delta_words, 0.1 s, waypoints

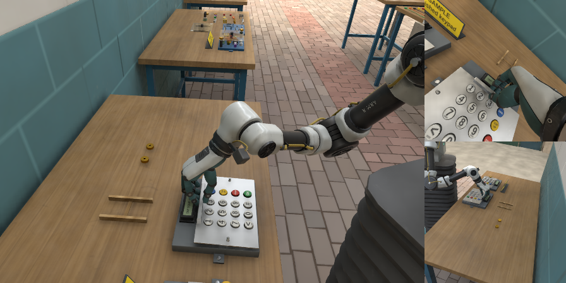R -15 550 534, 8 99 -9, -99 7 -11, 3, tips 16 37 124, 22 57 126, 4 55 125, -12 52 121, -28 52 109. Base. Camera 608, 1 58 82, 100 -2 0

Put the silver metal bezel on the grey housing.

R right 1 down 5 away 1 tipnear 1 tipleft 4 close 3t503544473i497473486m500490495r501495498l500500500 B501500500
